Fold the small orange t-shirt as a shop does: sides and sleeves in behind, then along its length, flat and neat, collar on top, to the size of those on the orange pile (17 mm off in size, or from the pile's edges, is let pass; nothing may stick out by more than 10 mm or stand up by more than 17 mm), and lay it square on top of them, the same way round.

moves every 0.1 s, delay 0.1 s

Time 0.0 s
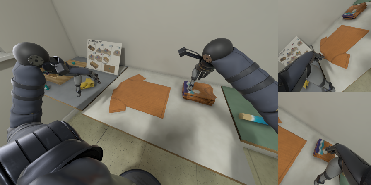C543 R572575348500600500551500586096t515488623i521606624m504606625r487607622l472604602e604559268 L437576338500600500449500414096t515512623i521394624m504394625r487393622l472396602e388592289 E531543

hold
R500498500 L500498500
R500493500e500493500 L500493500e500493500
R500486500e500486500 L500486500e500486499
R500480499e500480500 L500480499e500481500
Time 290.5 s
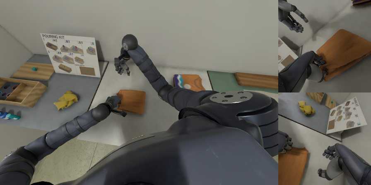C560 R477617352522597490413524542046t515516624i521578626m504578625r487578622l472580609e539611312 L465651308500600505485505401002t517457620i521441624m504438624r487440622l472438610e394605236 E475560

Lm500503500
Lr500501500l500501500
Lt501491497i499509498m500503500r500502500l500502500
Lt500491497m500503499
Lt500493498i499508498r500502500l500502500
Lt500496499i500506498m500502500r500502500l500502500
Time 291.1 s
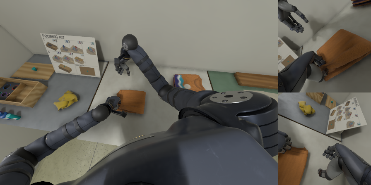C560 R477617352522597490413524542046t515516624i521578626m504578625r487578622l472580609e539611312 L465651308500600505485505401001t517458621i521442625m504441624r487444622l472442610e394605235 E475560

Lt499498500i500505498m500501500
Lt499501501i500504499
Lt499502501i500502499r500501500l500501500
Lt499502501i500502500m500500501
Lr500501500
Lt500501500i500501500l500501500
Lt500501500m500501500r500502500
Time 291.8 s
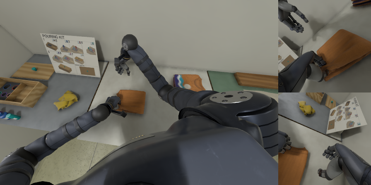C560 R477617352522597490413524542046t515516624i521578626m504578625r487578622l472580609e539611312 L465651308500600505485505401004t515462623i521444625m504441625r487446622l472444610e394605235 E475560

Ll500501500
hold
Lt500501501r500498500l500499500
Li500499500
Lt501493498i500504499m500503499r501500500l501501500
L500500499t502484494i499508497m500505498
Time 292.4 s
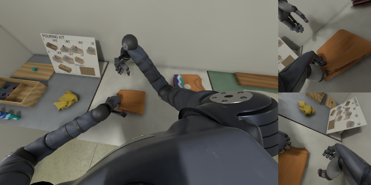C560 R477617352522597490413524542046t515516624i521578626m504578625r487578622l472580609e539611312 L465651308500600505485505401005t515463624i521444625m504442625r487446622l472444610e394605235 E475560

Lt502481493i499510497m500506498r500502500
Lt502482493i499510496
Lr500501500
Lt502482493i500511496m501505498r500502500l500501500
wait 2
L499499500501500499500m500505498l500501500
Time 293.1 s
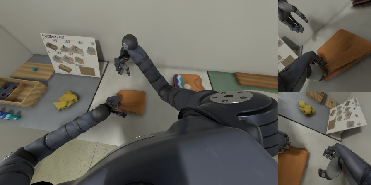C560 R477617352522597490413524542046t515516624i521578626m504578625r487578622l472580609e539611312 L465651308500600505485505401000t516460623i521444625m504444625r487449622l473447610e394605235 E475560

L500497500503501499500t502482492i499512496
L500495500505501499500
L500494500508501499500
L500492500511501498500t502481492
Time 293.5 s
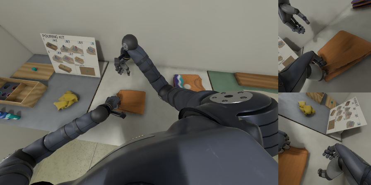C560 R477617352522597490413524542046t515516624i521578626m504578625r487578622l472580609e539611312 L465649308502599511484511402000t516460624i522445626m504444625r487450622l473447610e393605232 E475560

L501492500512501498500m500506498
L501492501513501498500l500501500e497501485
L500494502514501497500r500501500
L500495502514502497500
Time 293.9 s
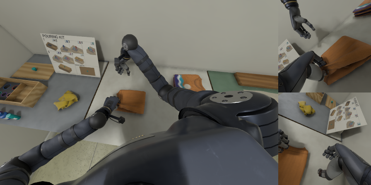C560 R477617352522597490413524542046t515516624i521578626m504578625r487578622l472580609e539611312 L465646309504596527483527405000t516460624i522445626m504445625r487450622l473448610e392606227 E475560

L500496502514502497500
L501496503515501497500
L501497503516501497500
L501498503516502496500
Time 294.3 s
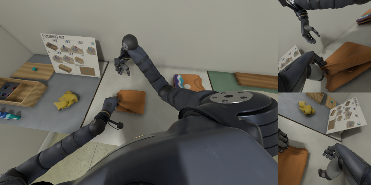C560 R477617352522597490413524542046t515516624i521578626m504578625r487578622l472580609e539611312 L466644311509588547483548414000t516460624i522445626m504445625r487450622l473448610e393608217 E475560

L500499503514502496500
L500500503512501497500
L501501503510500498500i499513495e513510485
L500504502508500498500
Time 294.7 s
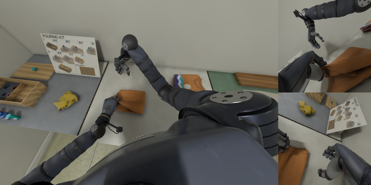C560 R477617352522597490413524542046t515516624i521578626m504578625r487578622l472580609e539611312 L466642313515575564483566427000t516459623i522444626m504445625r487450622l473448610e398613207 E475560

L500506502507500498500
L500507501505500499500
L500506499503500500500
L500505498501499500500
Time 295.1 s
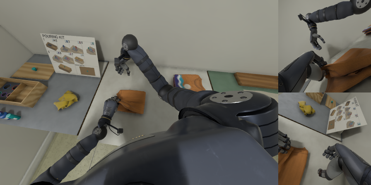C560 R477617352522597490413524542046t515516624i521578626m504578625r487578622l472580609e539611312 L466645314517568572485574434000t516460623i523445626m504445625r487450622l473448610e403616202 E475560

L500504497
L499504495500499500500
L498504494
L499504494500499500500
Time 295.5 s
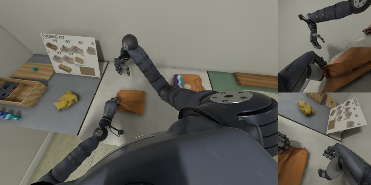C560 R477617352522597490413524542046t515516624i521578626m504578625r487578622l472580609e539611312 L466647312516567572486574434000t516460623i523445626m504445625r487450622l473448610e405617200 E475560

L499504495500498500500
L500503495
L500503495499499501500
L499503495498499501500
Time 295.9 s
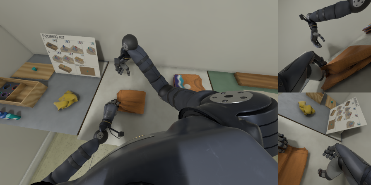C560 R477617352522597490413524542046t515516624i521578626m504578625r487578622l472580609e539611312 L465648310514567573487574434000t516460623i523445626m504445625r487450622l473448610e405617198 E475560

L499502495498499500500
L499501495499499500500
L500501496499499500500
L500501497
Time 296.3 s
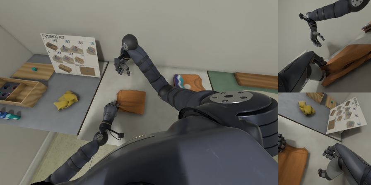C560 R477617352522597490413524542046t515516624i521578626m504578625r487578622l472580609e539611312 L465649308513569571488572432000t516460623i523445626m504445625r487450622l473448610e405617196 E475560

hold
hold
L500499501
L500498502t501484494i498510496m501505498r500499500l500499500
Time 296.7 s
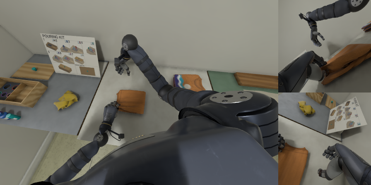C560 R477617352522597490413524542046t515516624i521578626m504578625r487578622l472580609e539611312 L465650307513569571488572432000t516460623i523445626m504445625r487450622l473448610e405616196 E475560

L501497502t500495498i498503498m500500499r500494500l500495500
L501497502t499504501i499498500m500497500r500492500l500493500
L500498503t499511501i499492500m500492500r500488500l500490500
L500498502t499508501i500495500m500496500r500493500l500494499
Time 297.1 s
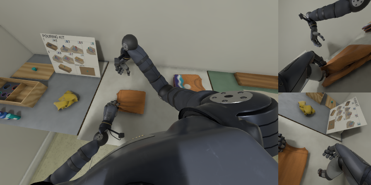C560 R477617352522597490413524542046t515516624i521578626m504578625r487578622l472580609e539611312 L465648308513569571488572432003t515461624i521443626m504442625r487444622l473443610e405617197 E475560

L500498501t500509500i500493500m500494500r500493500l501493500
L500499499t500503500i500497500m500498500l500495500
L500499498t500504500i500496500m500496500r500495500l500493500
L500499497i500497500m500497500
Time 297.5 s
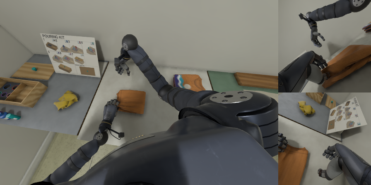C560 R477617352522597490413524542046t515516624i521578626m504578625r487578622l472580609e539611312 L465648308513570571488572432019t515471624i521436626m504436625r487436622l473435609e405617197 E475560

L499499495499500500500t500504500i500496500m500496500r500496500l500495500
L499498494m500497500r500497500
L499498494499501500500t500504500i500497500m500496500r500496500l500497500
L499499495499502501500i500497500l500497500
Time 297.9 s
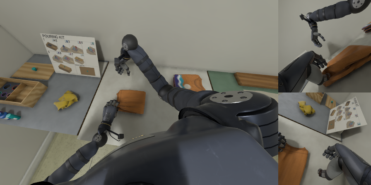C560 R477617352522597490413524542046t515516624i521578626m504578625r487578622l472580609e539611312 L465647306513570570488571431027t515474624i521432626m504432625r487432622l473429609e404616195 E475560

L498499494499502501500t500504500i500497500m500496500r500497500l500497500
L497499492499503500500i500497500r500497500l500497500
L497499491499505500500t500503500i500497500m500497500r500497500l500497500
L496498492498507500500t500503500i500497500m500497500r500497500l500497500
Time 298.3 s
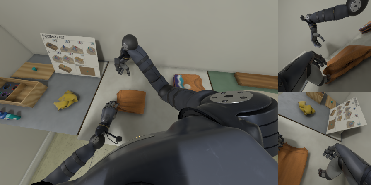C560 R477617352522597490413524542046t515516624i521578626m504578625r487578622l472580609e539611312 L464647303515571568484570430035t515478624i521428626m504428625r487428622l473426609e401613194 E475560

L495498494498508500500t500503500i500497500m500497500r500497500l500497500
L494499496499509500500t500503500i500497500m500497500r500497500l500497500
L493499498499510501500
L491499500498511501500t501503500i500497500m500498500r500498500l500497500
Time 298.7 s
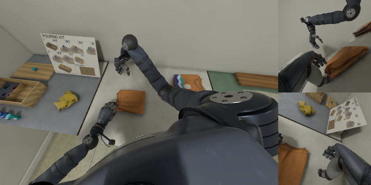C560 R477617352522597490413524542046t515516624i521578626m504578625r487578622l472580609e539611312 L462646300524573564475568432041t514481624i521425626m504424625r487424622l473422609e396609193 E475560

L489497502498512501500i500498500l500498500
L488497502498514501500t500503500i500498500m500498500r500498500l500498500
L485498501497516501500t500502500r500498500
L482499499496517502500t500502500i500498500m500498500r500498500l500498500
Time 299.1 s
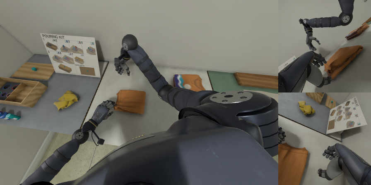C560 R477617352522597490413524542046t515516624i521578626m504578625r487578622l472580609e539611312 L456646300536576554458565436047t515484624i521422626m504422625r487422622l473420609e396608189 E475560

L483496501498518502500i500499500l500499500
L483497502498517502500e495499513
L487498501498512501500e496500511
L493499500499507500500e496499508
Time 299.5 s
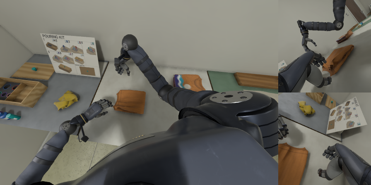C560 R477617352522597490413524542046t515516624i521578626m504578625r487578622l472580609e539611312 L450645300544579543443562446049t515485624i521421626m504421625r487421622l472419609e395608193 E475560

L497499500500504500500e497499505
Le499499502
hold
hold
hold
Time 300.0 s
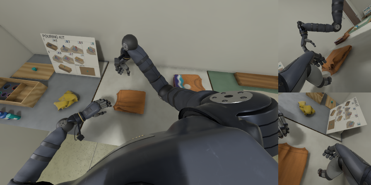C560 R477617352522597490413524542046t515516624i521578626m504578625r487578622l472580609e539611312 L449644300546579541441562449049t515485624i521421626m504421625r487421622l472419609e394607195 E475560

hold
L501498503502499500500
L502496507504498500500e501502502
L502494510506497501500e500502503
L502491513508496501500e501502504
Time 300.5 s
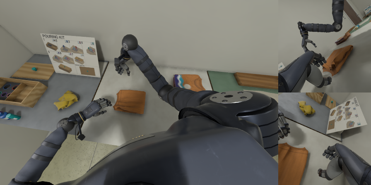C560 R477617352522597490413524542046t515516624i521578626m504578625r487578622l472580609e539611312 L449643302546577544441563449049t515485624i521421626m504421625r487421622l472419609e394608195 E475560

L502489517510495501500e503503505
L501489519512494502500e504504506
L500489521513493503500e504505507
L500488523513491504500e504505508
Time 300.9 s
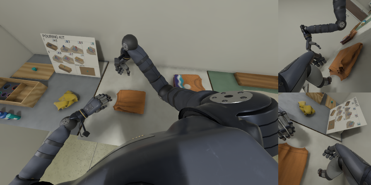C560 R477617352522597490413524542046t515516624i521578626m504578625r487578622l472580609e539611312 L450639310540571558443569455049t515485624i521421626m504421625r487421622l472419609e395609198 E475560

L498487525512489505500e504506509
L496488525511488506500e505506510
L495490525510487508500e506506511
L494492524509486509500e506506511
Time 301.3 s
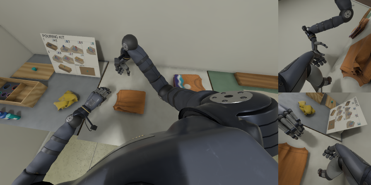C560 R477617352522597490413525542046t515516624i521578626m504578625r487578622l472580609e539611312 L448633321525561575444572459049t515485624i521421626m504421625r487421622l472419609e396611202 E475560

L493496522506486510500
L492500520502486513500
L491504518499486514500e506505514
L492509515495487515500e509507514
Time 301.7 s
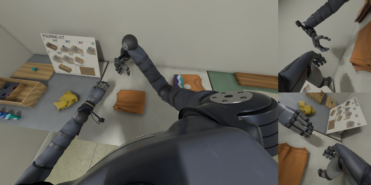C560 R477617352522597490413524542046t515516624i521578626m504578625r487578622l472580609e539611312 L443631331498556582442567453049t515485624i521421626m504421625r487421622l472419609e398613208 E475560

L493515510490490515500e506505516
L495518506486494515500e502502517
L497522502482497513500e501499518
L499523497480501509500e499497517
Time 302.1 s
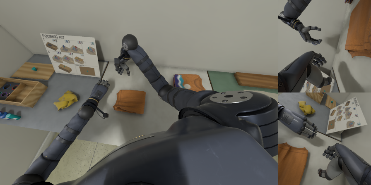C560 R477617352522597490413524542046t515516624i521578626m504578625r487578622l472580609e539611312 L439637336473564572438545436049t515485624i521421626m504421625r487421622l472419609e401615215 E475560

L502521493480504506500e497496515
L504518489480506503500e495495514
L505514487480508500500e494494513
L507511486481510497500e494493512
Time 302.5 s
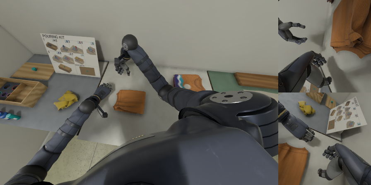C560 R477617352522597490413524542046t515516624i521578626m504578625r487578622l472580609e539611312 L440648332468580551431518430049t515485624i521421626m504421625r487421622l472419609e400614222 E475560

L509506485483511496500e494492512
L511502484484512495500e494492511
L513499483485512494500e494492511
L513496483486513493500e494493510
